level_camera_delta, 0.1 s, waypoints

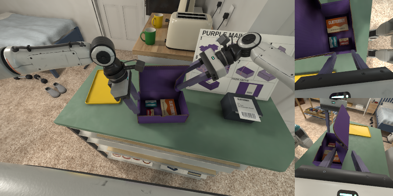R 138 364 382, -79 62 -3, -3 1 100, 62. L -48 421 296, 27 96 1, 3 0 -100, 62. Base. Head 8 52. Camera 503, 0 79 62, 100 0 0

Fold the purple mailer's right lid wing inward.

R517501502499500500499 L499513500500500502501 B500500500 E501500
